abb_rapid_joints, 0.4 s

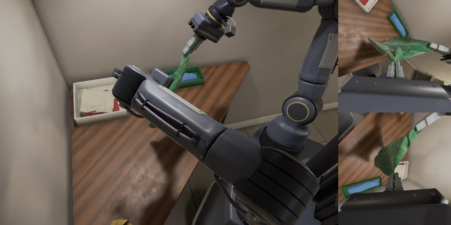R joints 15 10 44 89 -14 60 -114, 478 -85 396, 40 41 -82, 50 65 57, 2. L joints 7 15 19 84 17 76 -2, 458 100 367, 3 -67 -74, -17 -74 65, 2. Torso joints 460. Base. Camera 225 520 889, 28 -55 -78, -87 -50 4
T_ROB_R: MoveAbsJ [15.3,9.9,44.2,89.0,-14.0,60.4,-114.3], vmax, fine, tool0;
T_ROB_R: g_MoveTo 1.8;
T_ROB_L: MoveAbsJ [6.9,14.8,18.5,84.3,16.8,75.9,-2.0], vmax, fine, tool0;
T_ROB_L: g_MoveTo 2.2;
Set_torso [460.3];
Set_base [0.0,0.0,0.0];

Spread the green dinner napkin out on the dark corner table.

T_ROB_R: MoveAbsJ [13.2,6.9,44.9,90.8,-22.6,58.8,-120.5], vmax, fine, tool0;
T_ROB_R: g_MoveTo 3.4;
T_ROB_L: MoveAbsJ [8.5,13.6,19.9,89.1,19.8,70.4,-10.9], vmax, fine, tool0;
T_ROB_L: g_MoveTo 3.5;
